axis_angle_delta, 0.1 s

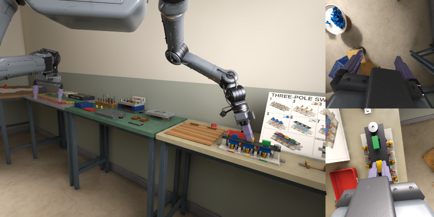R 142 -639 66, -23 -34 -91, -82 58 0, 14. L 314 356 176, 10 20 -97, 38 -91 -15, 94. Base. Camera -573 -210 334, 98 -4 -21, -3 -100 5

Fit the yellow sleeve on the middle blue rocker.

right position: 0.0 0.3 -0.1; rotation: 0.92 -0.38 -0.07 0.7; gripper: 2.4
left position: 0.0 0.1 0.0; rotation: 0.96 -0.26 -0.03 0.1
base: 0.0 0.0 0.0
